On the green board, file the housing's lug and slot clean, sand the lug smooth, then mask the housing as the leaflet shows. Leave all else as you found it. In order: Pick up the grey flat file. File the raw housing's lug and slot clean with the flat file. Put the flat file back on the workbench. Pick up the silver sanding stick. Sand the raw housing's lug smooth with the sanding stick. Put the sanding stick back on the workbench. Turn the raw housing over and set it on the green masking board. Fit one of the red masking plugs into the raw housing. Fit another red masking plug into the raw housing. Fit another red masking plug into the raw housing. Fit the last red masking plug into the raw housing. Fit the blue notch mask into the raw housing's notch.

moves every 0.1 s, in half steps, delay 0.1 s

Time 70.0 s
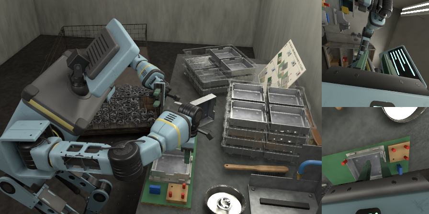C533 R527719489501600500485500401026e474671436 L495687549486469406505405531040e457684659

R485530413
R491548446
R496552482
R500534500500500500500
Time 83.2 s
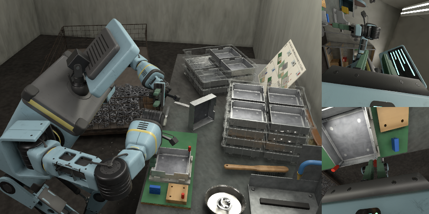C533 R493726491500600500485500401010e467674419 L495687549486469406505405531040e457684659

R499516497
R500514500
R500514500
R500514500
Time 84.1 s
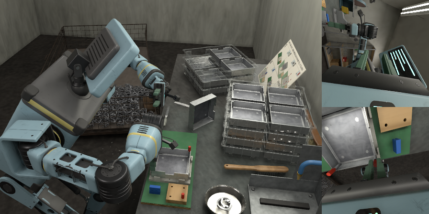C533 R493730491500600500485500401010e467676419 L495687549486469406505405531040e457684659

R500522500
R498526499
R498528499
R500524500e500502500
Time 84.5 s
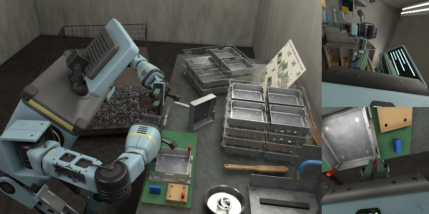C533 R493730491501600500485500401010e467676418 L494686549486469406505405531040e457684659

R500508500e500496500
R500492500
R500488500
hold
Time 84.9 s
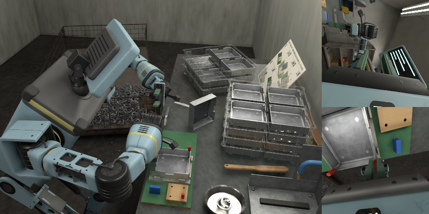C533 R494729491500600500485500401010e467675419 L495687549486469406505405531040e457684659

hold
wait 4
R500504500
R500508500501500498516
R500506500
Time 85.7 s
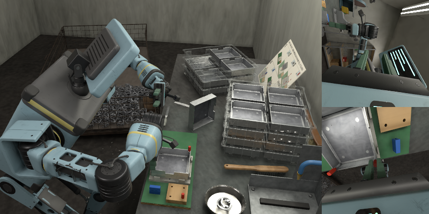C533 R493730491500600500485499401010e467675419 L495687549486469406505405531040e457684659

hold
hold
hold
hold
R501468498
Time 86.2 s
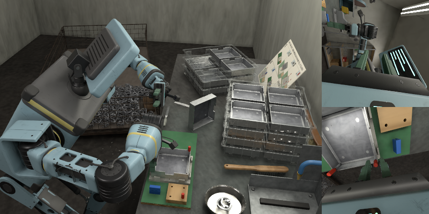C533 R493730491500600500485500401026e467675419 L495687549486469406505405531040e457684659

R506440494
R531446470
R555470445
R569488428
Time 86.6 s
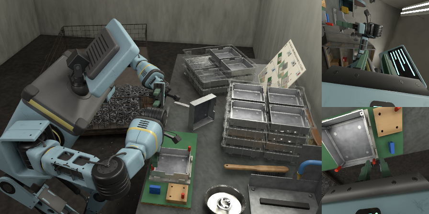C533 R498721487500600500485500401026e466671418 L494687549486469406505405531040e457684659

R572498425499500502500e487502481
R571502427e490500486
R571504429
R564516435
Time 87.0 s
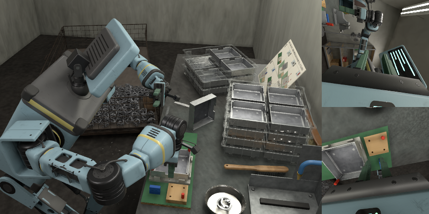C533 R515720469499600500485500401026e463672413 L495687549486469406505405531040e457684659

R553534444
R530546468
R512548489
R500532500
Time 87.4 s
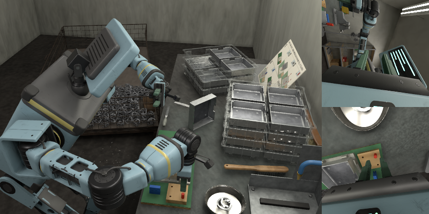C533 R522729462499600500485500401026e463677413 L495687549486469406505405531040e457684659

hold
hold
hold
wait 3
R502520501
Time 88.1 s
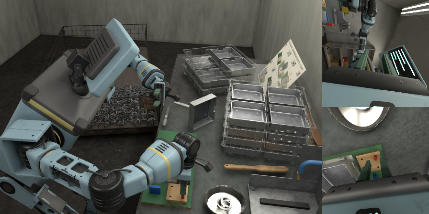C533 R522730462500600500485500401026e463678413 L495687549486469406505405531040e457684659

R502538501
R500544500
R500534500
R498520499
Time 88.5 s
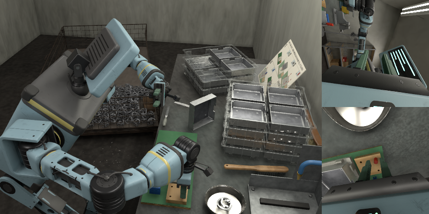C533 R523737462500600500485500401026e463681413 L495687549486469406505405531040e457684659

hold
hold
hold
R500500500500500500474
hold
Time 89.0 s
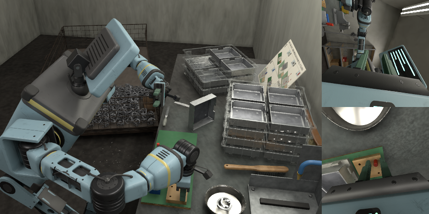C533 R522739462500600500485500401026e463682412 L495687549486469406505405531040e457684659

hold
hold
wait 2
R501490503
R501472503
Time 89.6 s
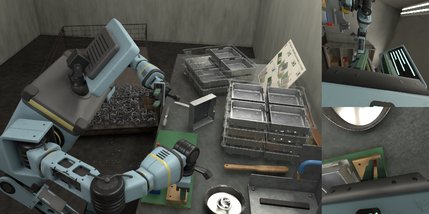C533 R522739462500600500485500401010e463682412 L495687549486469406505405531040e457684659

R501444503
R501420504
R505424523e510458520
R511450554e524468542
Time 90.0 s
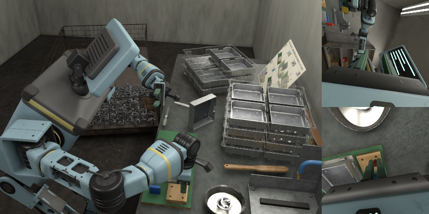C533 R523728462500600500485500401010e463677413 L495687549486469406505405531040e457684659

R516480582e534486560
R520498598e540494575
R517510586
R512522559
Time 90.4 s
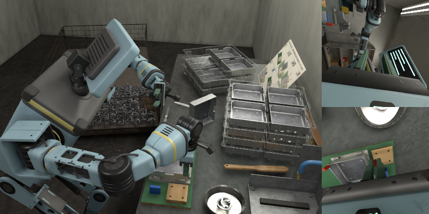C533 R526722478499600500485499401010e470673425 L495687549486469406505405531040e457684659

R507526530
hold
hold
hold
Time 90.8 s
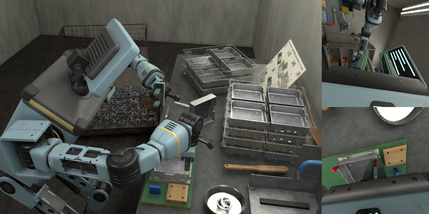C533 R527725486500600500485500401010e473674432 L495687549486469406505405531040e457684659

R500500500
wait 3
R500508500
R499514502
R499516502
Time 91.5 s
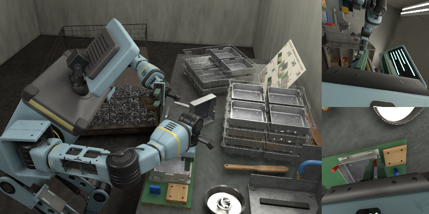C533 R527726486500600500485500401010e473675431 L495687549486469406505405531040e457684659

R500514500
R500514500
R500514500
hold
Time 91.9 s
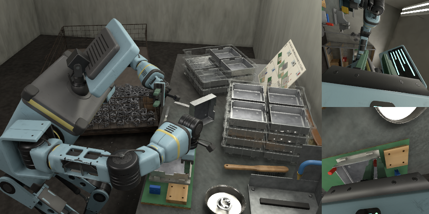C533 R527729486500600500485500401010e473677431 L495687549486469406505405531040e457684659

hold
R500510500
R500516500
R498522499
R498528499
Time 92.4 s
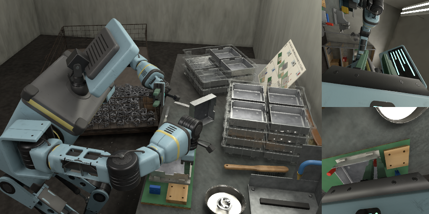C533 R527730486500600500485500401010e473677431 L494686549486469406505405531040e457684659

hold
R500524500
R500508500
R500492500
R500488500
